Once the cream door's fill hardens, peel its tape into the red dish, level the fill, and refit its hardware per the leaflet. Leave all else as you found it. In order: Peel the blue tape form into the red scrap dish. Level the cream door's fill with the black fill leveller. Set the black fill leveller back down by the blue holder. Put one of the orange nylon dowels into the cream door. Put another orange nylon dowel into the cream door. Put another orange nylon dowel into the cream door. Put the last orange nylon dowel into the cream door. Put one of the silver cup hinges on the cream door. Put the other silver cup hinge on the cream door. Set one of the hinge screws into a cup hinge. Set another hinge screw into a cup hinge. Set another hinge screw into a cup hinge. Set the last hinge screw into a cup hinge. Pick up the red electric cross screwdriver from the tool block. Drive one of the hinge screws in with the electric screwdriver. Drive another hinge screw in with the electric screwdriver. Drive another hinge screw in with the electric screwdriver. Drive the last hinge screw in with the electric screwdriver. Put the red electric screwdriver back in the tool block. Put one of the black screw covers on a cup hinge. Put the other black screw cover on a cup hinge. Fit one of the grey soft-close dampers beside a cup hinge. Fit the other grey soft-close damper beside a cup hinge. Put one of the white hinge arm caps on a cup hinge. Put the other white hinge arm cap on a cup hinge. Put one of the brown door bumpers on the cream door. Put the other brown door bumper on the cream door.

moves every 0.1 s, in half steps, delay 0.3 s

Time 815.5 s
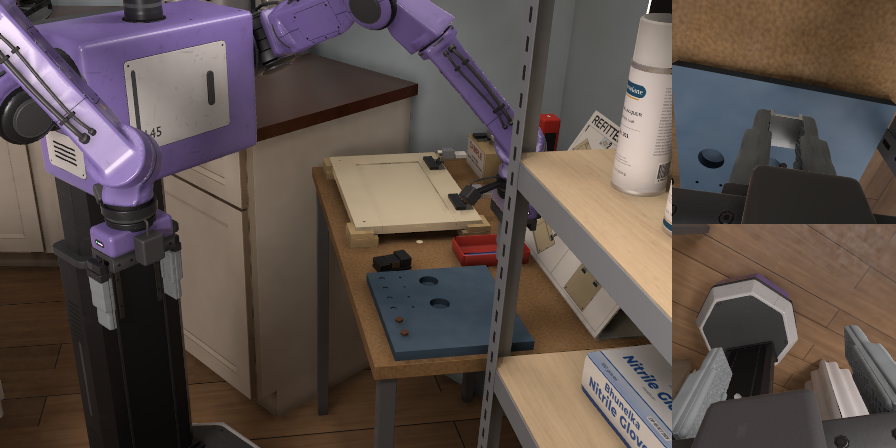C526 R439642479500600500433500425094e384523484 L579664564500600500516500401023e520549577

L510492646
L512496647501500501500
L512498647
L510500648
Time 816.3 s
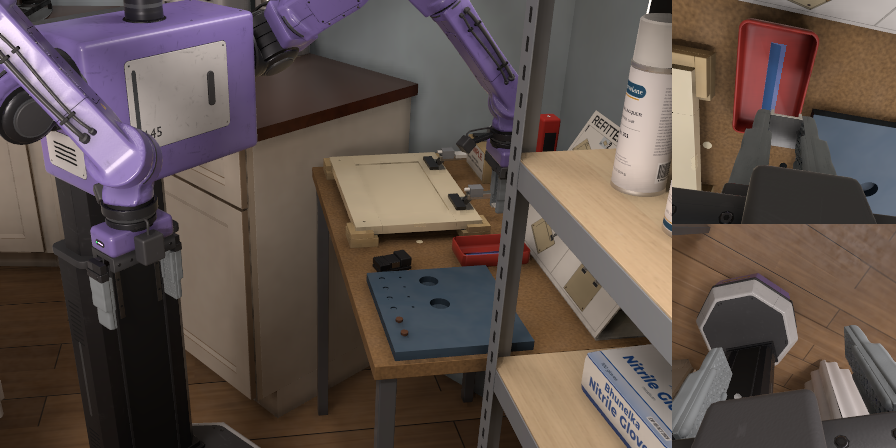C526 R439642479500600500433500425094e384523484 L583660608500600500515500401023e528543600

L512504647
L510518640
L510532629
L506548593
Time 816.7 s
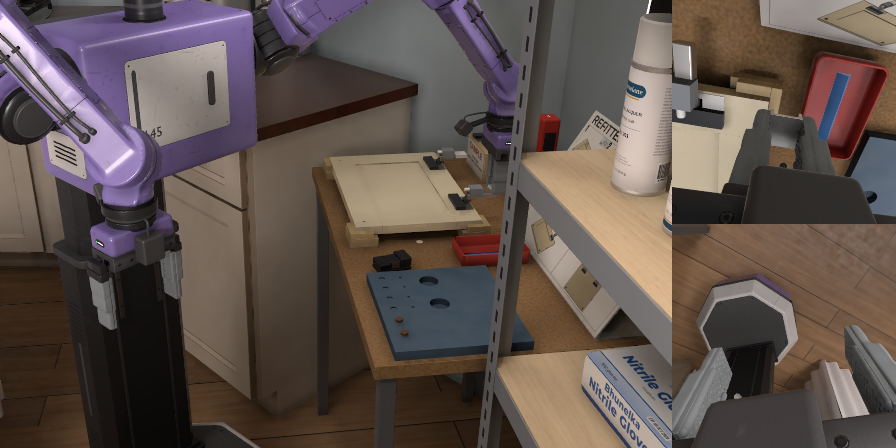C526 R439642479500600500433500425094e384523484 L585660631500600500515500401023e531544614

L503556557
L501544524501502499500
L499528507
hold
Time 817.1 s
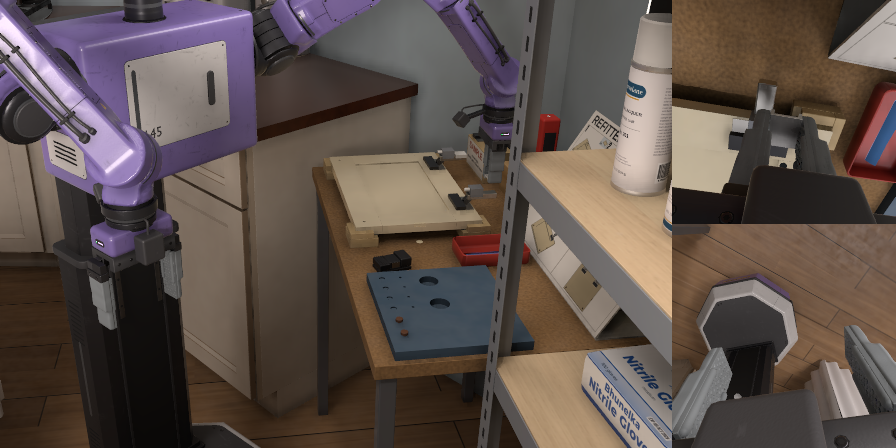C526 R439641479500600500433500425094e384523484 L587665649499600499515500401023e535551624

hold
hold
hold
L500506500
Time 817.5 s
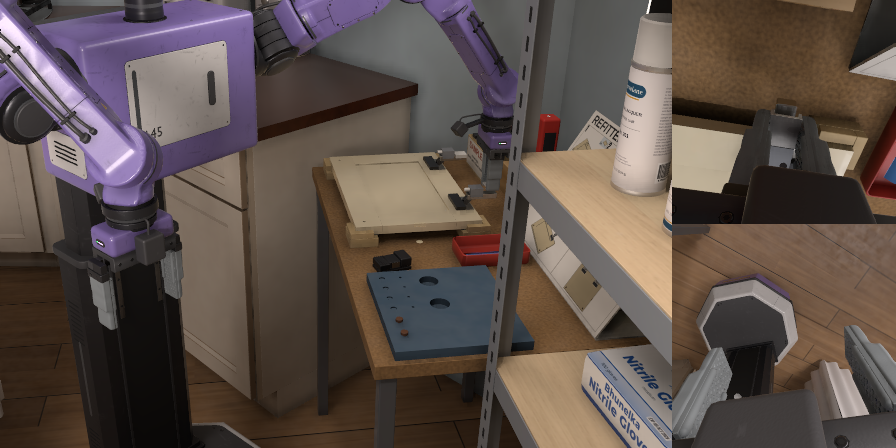C526 R439642479500600500433500425094e384523484 L587670651500600500514500401023e536553625

L501512501
L501516501500498500500
L501514501
L500512500
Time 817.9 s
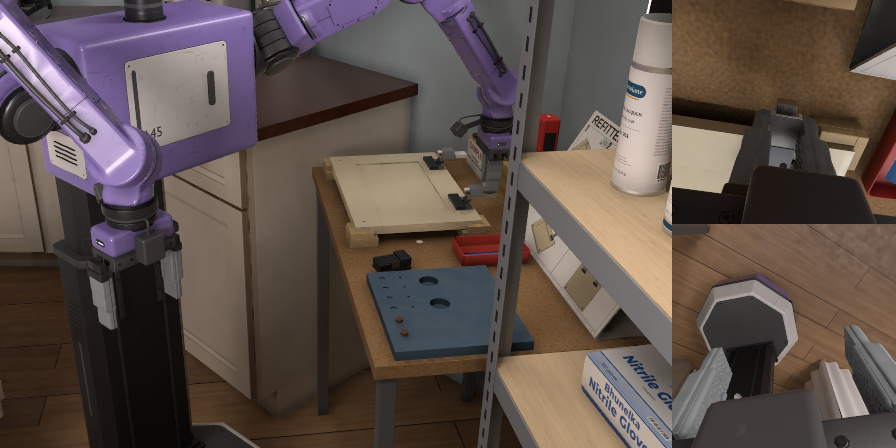C526 R439641479500600500433500425094e384523484 L586670651500600500514500401023e536553626

L500508500
L500506497
hold
L500506494
